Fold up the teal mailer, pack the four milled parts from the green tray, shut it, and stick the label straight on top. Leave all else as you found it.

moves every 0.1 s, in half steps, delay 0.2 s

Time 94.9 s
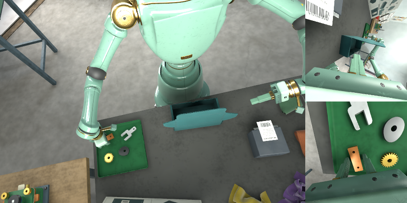C565 R408733304500600500545500411039e405689376 L576698330410542486458409496000e638671409

R500498500500500500496
R500498500500500500492
R499500502500500500492
hold
hold
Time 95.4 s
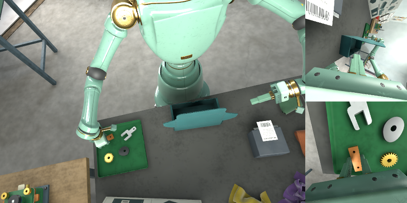C565 R408733304500600500545500411026e405689376 L576698330410542486458409496000e638671409

R500500500500500500492
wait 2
R515462507500530500500
R531428516500562500500
R550426525499572502500
R566440531500572500500
R576452534501572498500
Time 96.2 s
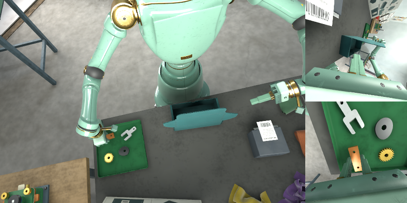C565 R411726306500600500523500403025e402686377 L576698330410542487458409495000e638671408

R581462538501572498500e477464490
R584472541501572498500e486470485
R585476540501574498500e494472479
R586480538501574498500e502476473
R589484538500572500500e510482467
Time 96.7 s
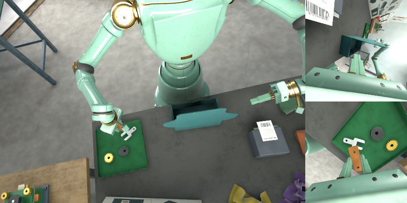C565 R432714315499600500457499410025e394676375 L576698330410542487458409495000e638671409

R590486536500572500500e520488462
R590488533500572500500e528492458
R591492529500574500500e536494452
R594494523498568499500e546496447
R601492519498542499500e561502445
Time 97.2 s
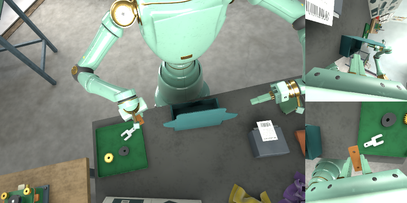C565 R456710325499600500409499458025e398672366 L576698330410542486458409496000e638671408

R604492514e576506444
R607492511e584506446
R607494511e589504450
R607494511e591502457
R607496511e595502464
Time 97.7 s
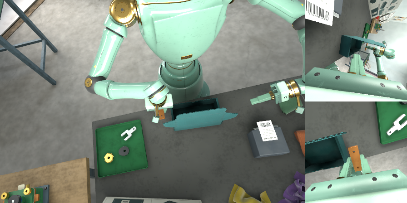C565 R484709329499600500400499490025e417672350 L576698330410542486458409496000e638671409

R607498508e597502473
R608502507e599504483
R608508507e602508493
R604516508e598516506
R594534505e589532522
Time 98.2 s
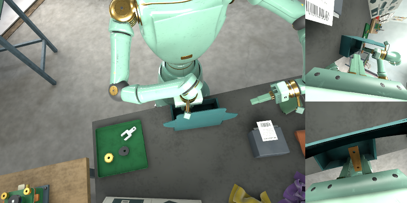C565 R513709332499600501401499490025e444672341 L576698330410542486458409496000e638671408

R579558500
R550582501
R521592500
R506566500
R500532500
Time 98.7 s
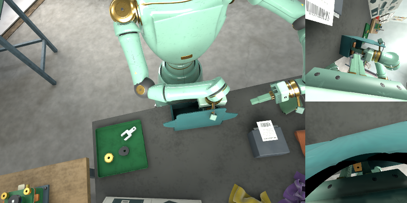C565 R536722332499600501400499490025e467681348 L576698330410542486458409495000e638671408

R497518500
R497516500
R499508502
hold
hold
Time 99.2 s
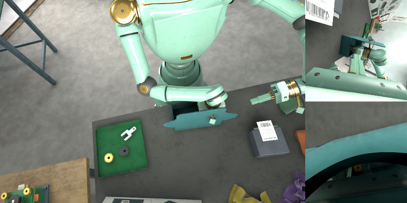C565 R537733332500600500400500490025e468687352 L576698330410542486458409496000e638671409

R499502502500500500510
R499502502500500500509
hold
hold
R500496500
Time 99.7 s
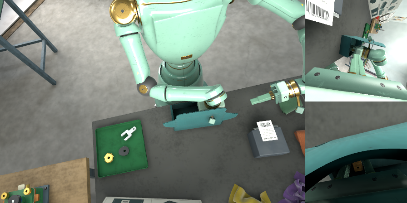C565 R537733332500600500400500490034e467687352 L576698330410542486458409496000e638671409

R499472504
R499446507
R498436509
R493436508e494468476
R459436501e462468470
R420438497e424464466
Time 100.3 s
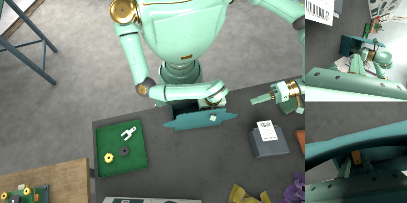C565 R537724334500600500400500490034e467683349 L576698330410542486458409496000e638671409

R395456493e399470476
R383474491e389480491
R379486490e384486505
R377492489e386490518
R376494490e389492530
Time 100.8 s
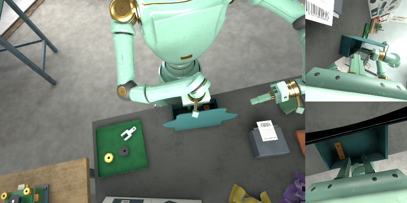C565 R515711333501600499401501490034e446676343 L576698330410542486458409496000e638671409

R376496490503500503500e392492539
R377498489e397492548
R380502488502504501508e403490556
R391502485499526502500e417482552
R404502480497550503517e432476544
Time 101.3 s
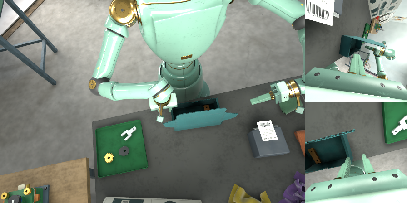C565 R482709329501600500401501490034e415674352 L576698330410542486458409496000e638671409

R412504471496560505500e446476538
R414506465496562505508e455478533
R416506459496560505500e465482528
R422510456495560503508
R435518459495554503500
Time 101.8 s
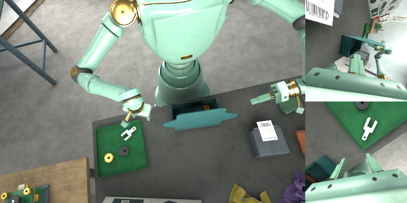C565 R455710322499600498406499533059e397668365 L576698330410542486458409495000e638671409

R448524468496546502500
R464520477496532502500
R479512487499520502500
R491504495
R498500499
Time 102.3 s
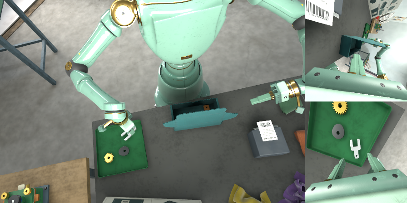C565 R439715312496600496430500572067e393666369 L576698330410542486458409495000e638671409

hold
hold
R494544495
R489584491498500499500
R492570493
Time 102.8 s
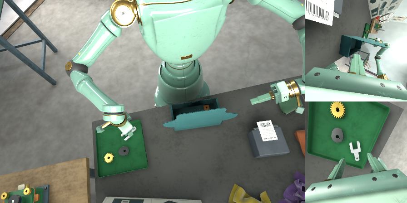C565 R438717311495600496433500574067e393666369 L576698330410542486458409496000e638671409

R497538497
R500520500
R500516503
R500514503
R500510500
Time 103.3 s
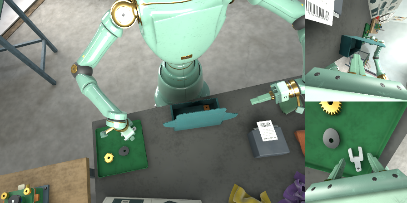C565 R436731310496600496433500575067e395673371 L576698330410542486458409496000e638671409

R500506500
hold
hold
R499500502500500500492
hold
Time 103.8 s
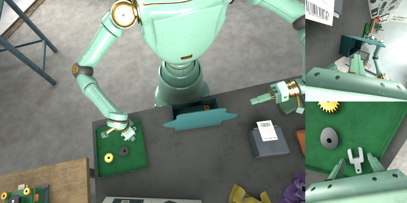C565 R436733310496600496433501575067e396674371 L576698330410542486458409496000e638671409

R499500502502500501492
hold
R500500500500500500492
hold
R500500500500500500494
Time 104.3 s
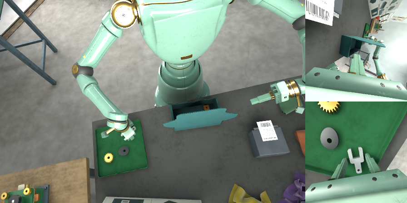C565 R436733310496600496433500575046e396674371 L576698330410542486458409496000e638671409

hold
hold
R500500500500500500492
hold
R500500500500500500492
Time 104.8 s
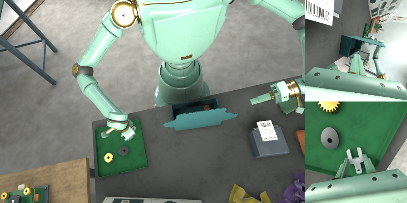C565 R436733310496600496433500574040e396674371 L576698330410542486458409496000e638671409

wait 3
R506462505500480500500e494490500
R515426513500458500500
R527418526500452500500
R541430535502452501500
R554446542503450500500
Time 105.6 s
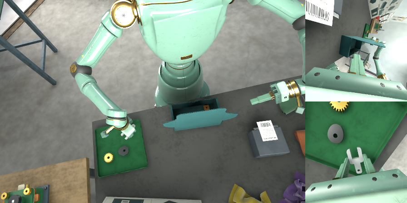C565 R438725311496600495423501563039e394671371 L576698330410542486458409496000e638671408

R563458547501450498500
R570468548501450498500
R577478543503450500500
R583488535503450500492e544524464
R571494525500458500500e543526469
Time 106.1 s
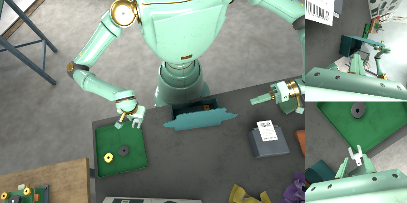C565 R453711322499600494402500522032e395668367 L576698330410542486458409496000e638671409

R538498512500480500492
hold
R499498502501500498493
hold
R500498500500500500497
